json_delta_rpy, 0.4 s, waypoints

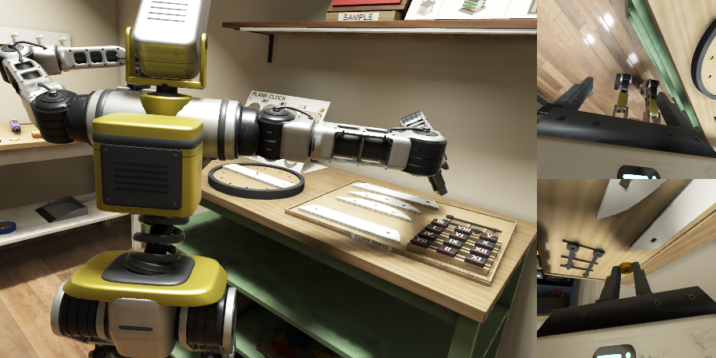R 301 -713 83, 7 -53 -84, 99 12 0, 22. L 360 162 172, 0 0 -100, 0 -100 0, 110. Base. Camera -744 -204 388, 96 -2 -29, 1 -100 8

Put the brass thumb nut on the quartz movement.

{"right": {"position": {"x": 49.1, "y": 143.4, "z": -1.5}, "rotation": {"roll": 0.4, "pitch": 0.0, "yaw": 14.4}, "grip": 0.00}, "left": {"position": {"x": -0.2, "y": 0.2, "z": -0.7}}}
